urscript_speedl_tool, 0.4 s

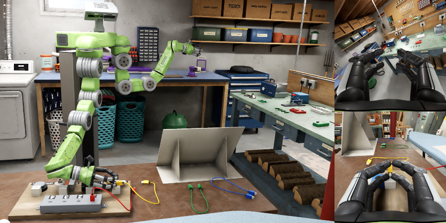R -205 644 1207, 97 22 11, 11 -2 -99, 1, tips 18 -5 143, 18 12 145, -18 9 146, -18 -9 146. L 235 141 2298, 75 10 65, 53 47 -70, 29, tips 18 23 147, 18 -23 146, -18 -23 146, -18 23 146. Base. Camera 726, 1 26 97, 100 -4 0

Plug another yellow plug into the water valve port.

speedl(in_tool([0.011, 0.001, -0.003, 0.00, 0.00, 0.00]), a=5) # right
rq_move(255) # right
set_thumb([0.000, 0.074, -0.048]) # right
set_index([0.000, -0.101, -0.070]) # right
set_middle([0.000, -0.091, -0.071]) # right
set_ring([0.000, 0.092, -0.072]) # right
speedl(in_tool([0.002, 0.001, -0.002, 0.00, 0.00, 0.00]), a=5) # left
rq_move(196) # left
set_thumb([0.000, 0.000, 0.000]) # left
set_index([0.000, 0.000, 0.000]) # left
set_middle([0.000, 0.000, 0.000]) # left
set_ring([0.000, 0.000, 0.000]) # left
set_base([0.000, 0.000, 0.000])
